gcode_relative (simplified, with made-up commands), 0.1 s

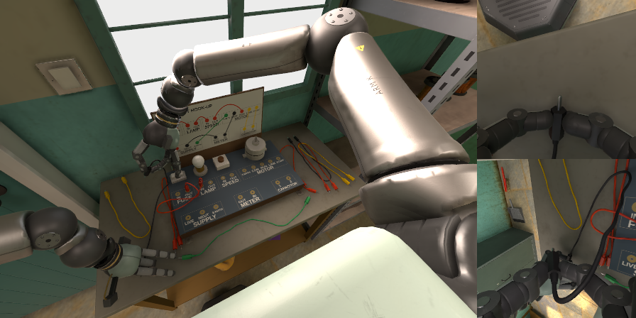R 537 65 234, -17 57 -80, 2 -81 -58, 5, tips 0 -15 145, 23 84 143, 0 8 147, -23 79 145. L 352 183 14, -5 -14 -99, 32 94 -15, 7, tips 0 14 129, 23 -94 137, 0 -10 131, -23 -94 137. Base. Head -24 49. Camera 127 -31 662, 60 -27 -76, -41 -91 0

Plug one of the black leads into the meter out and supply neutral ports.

T1 G91 G1 X0.0 Y0.0 Z0.0 A0.0 B0.0 C0.0 S0.0
T2 G91 G1 X-0.2 Y0.1 Z4.5 A0.0 B0.0 C0.0 S0.0
T2 M100 (middle) 0.0 0.9 -0.9
